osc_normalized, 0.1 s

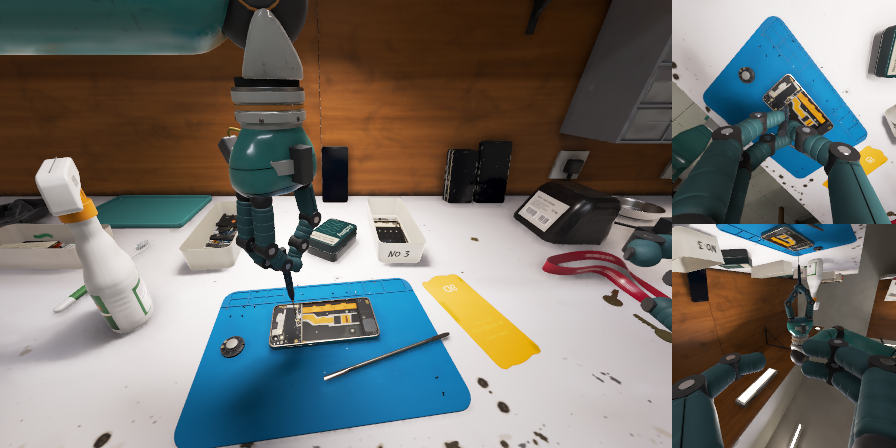R 338 -223 932, 50 87 0, -87 50 -1, 33, tips 0 -26 130, 12 25 131, -12 24 131. L 435 53 873, 0 0 -100, 77 -63 0, 0, tips 0 9 145, 12 -7 147, -12 3 143. Base. Head -1 29. Camera 199 -1 1047, 88 -1 -48, -1 -100 0

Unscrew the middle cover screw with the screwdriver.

[0.000, 0.000, 0.000, 0.000, 0.000, 0.000, 0.47, 0.000, 0.000, 0.000, 0.000, 0.000, 0.000, 0.000, 0.000, 0.000, 0.006, 0.008, 0.000, 0.000, 0.008, -0.335, 1.00, 0.000, 0.000, 0.000, 0.000, 0.000, 0.000, 0.000, 0.000, 0.000, 0.000, 0.000, 0.000, 0.000, 0.000]
